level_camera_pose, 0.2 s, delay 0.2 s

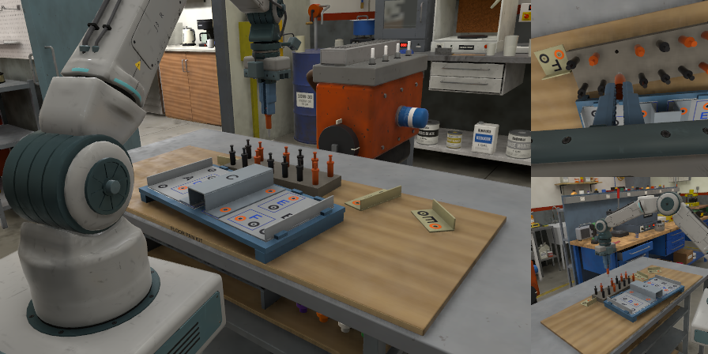R -4 214 1045, -1 100 0, 69 1 -72, 8. Camera 1254, -2 35 94, 100 5 0
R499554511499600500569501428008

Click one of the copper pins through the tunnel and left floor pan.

R486553488499600500569501428000
